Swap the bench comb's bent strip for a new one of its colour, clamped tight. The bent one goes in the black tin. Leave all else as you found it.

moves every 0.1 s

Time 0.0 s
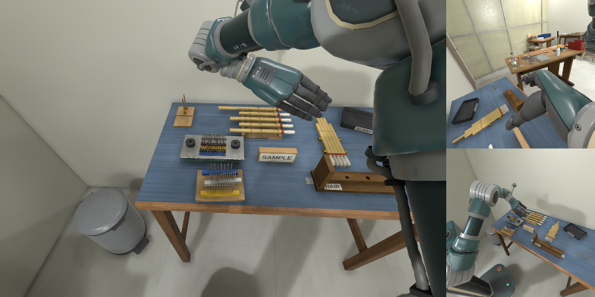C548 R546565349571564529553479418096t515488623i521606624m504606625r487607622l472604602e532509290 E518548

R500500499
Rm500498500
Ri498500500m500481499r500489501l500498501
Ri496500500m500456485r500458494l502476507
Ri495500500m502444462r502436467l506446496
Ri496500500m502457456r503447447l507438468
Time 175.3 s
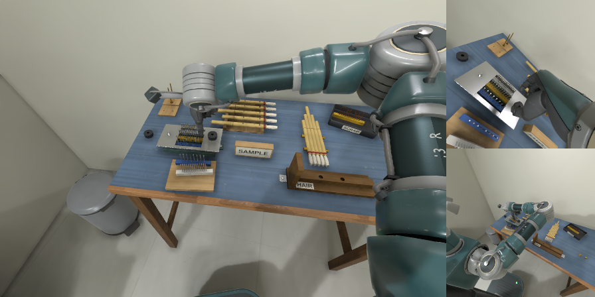C550 R483606362500600500493500600025t516519624i515574626m507544574r490540566l479539560e564539320 E492550

R442500506
R442500507t499498500i500502500
R443502508500497501500t499497500i500503500
R445506510500492501500
R447514514501484500500t500498500
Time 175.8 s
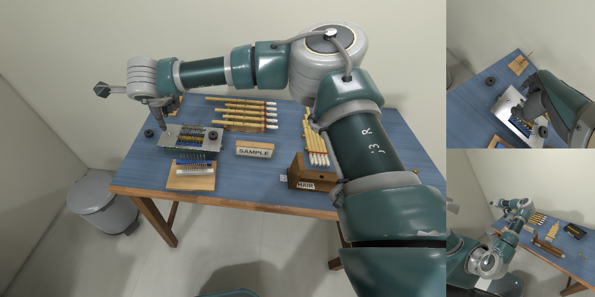C550 R454607367500600499488501599028t515517624i515577626m507544574r490540566l479539560e537542323 E492550

R451519517501478500500
R460520516501478501500
R471516513501482501500
R485509507501489501500
R495503502
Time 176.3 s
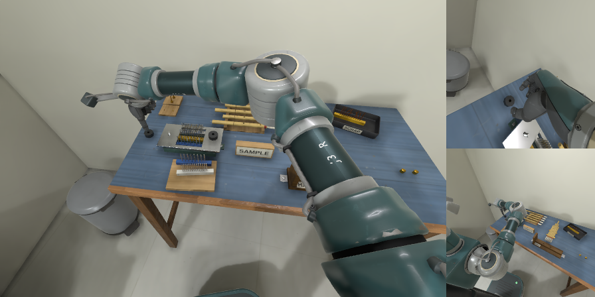C550 R436615374501600499458501591029t515516624i515577626m507544574r490540566l479539560e524551323 E492550

hold
hold
hold
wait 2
R501500499
hold
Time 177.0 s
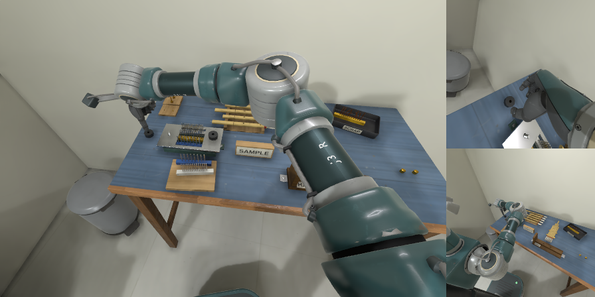C550 R436615374500600500458500591029t515516624i515577626m507544574r490540566l479539560e524551323 E492550

hold
hold
R499510499
R499521499
R499528499
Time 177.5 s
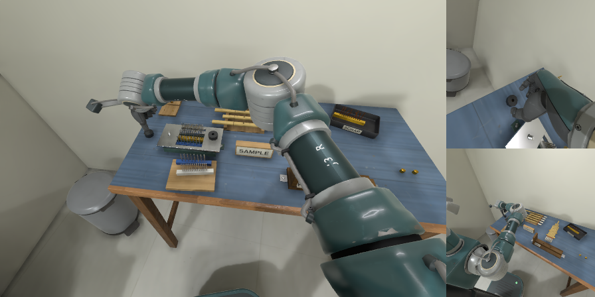C550 R436621374500600500458500591029t515516624i515577626m507544574r490540566l479539560e524553323 E492550

R500526499
R499520499
R500514499e498519500
R500507499e500516500
hold
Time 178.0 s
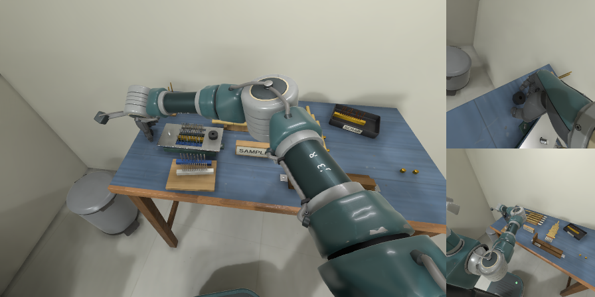C550 R436629374500600500458500591029t515516624i515577626m507544574r490540566l479539560e523561323 E492550

R500499499
Rt500503500i500497500
Rt500506500i500494500
hold
Rt500505500i500494500
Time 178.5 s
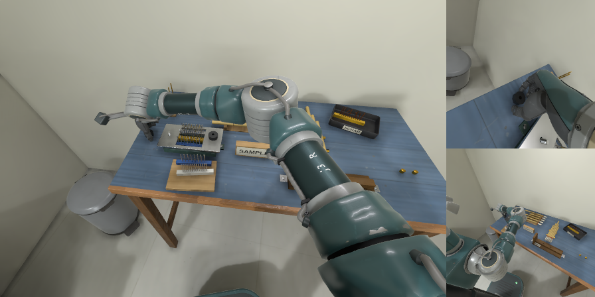C550 R436629374500600500458500591021t515521624i515572626m507544574r490540566l479539560e523561323 E492550

Rt500504500i500494500
Rt500504500i500494500
Rt500504500i500494500
Rt500501499i500497499
Rt501511497i502488496m500500499r500500499l500500499
